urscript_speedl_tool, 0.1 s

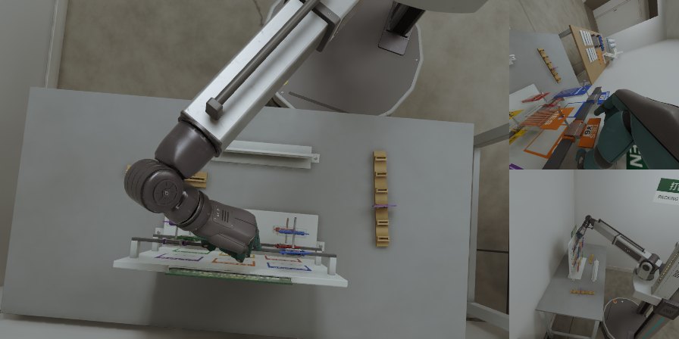R -33 903 -45, 0 85 -53, 100 -1 -2, 41, tips 15 7 122, 15 88 122, 6 36 85, -8 30 75, -18 31 66. Base. Camera 2066, 0 99 10, 100 0 0

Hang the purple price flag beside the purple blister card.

speedl(in_tool([0.000, 0.000, 0.000, 0.00, 0.00, 0.00]), a=5)
rq_move(144)
set_thumb([0.000, 0.000, 0.000])
set_index([0.000, 0.000, 0.000])
set_middle([0.000, 0.000, 0.000])
set_ring([0.000, 0.000, 0.000])
set_little([0.000, 0.000, 0.000])
set_base([0.000, 0.000, 0.00])
